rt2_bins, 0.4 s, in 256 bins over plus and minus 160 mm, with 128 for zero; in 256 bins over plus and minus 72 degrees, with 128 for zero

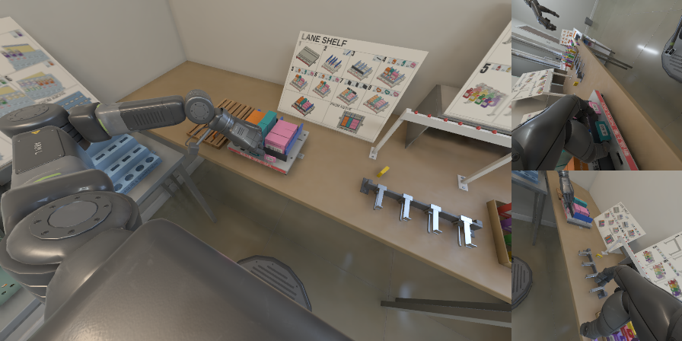R 294 -402 210, 0 1 -100, 71 70 1, 79, tips 15 0 124, 24 94 126, 6 94 125, -10 40 66, -21 39 60. L 411 241 68, 46 0 -89, 1 100 0, 29, tips 15 -16 125, 15 -77 126, 7 -44 69, -10 -41 59, -22 -40 54. Base. Head 29 52. Camera 84 36 499, 49 30 -82, 49 -87 -3

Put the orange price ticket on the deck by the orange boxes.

0 128 128 128 128 128 128 45 128 128 128 128 128 128 128 128 128 128 128 128 128 128 128 121 128 144 128 128 128 173 127 129 128 128 128 128 127 128 130 128 130 130 128 129 131 128 128 128 128 128
